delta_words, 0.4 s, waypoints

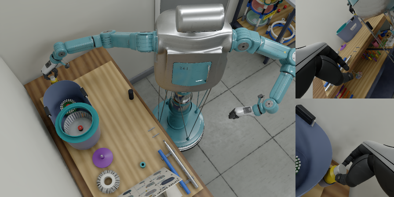R -605 1546 948, -4 100 -2, -90 -4 -44, 12, tips 15 27 124, 15 64 125, 6 45 63. L 455 1567 687, -34 94 -2, 94 34 8, 2, tips 15 -34 124, 16 -59 125, 6 -44 74. Base. Camera 1775, -1 89 46, 100 2 0

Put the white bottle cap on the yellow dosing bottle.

R down 1 tipaway 0 open 3t500497500i500503500m500500500 L right 0 tipaway 0 close 1t500500500i500500500m500500500 B500500500
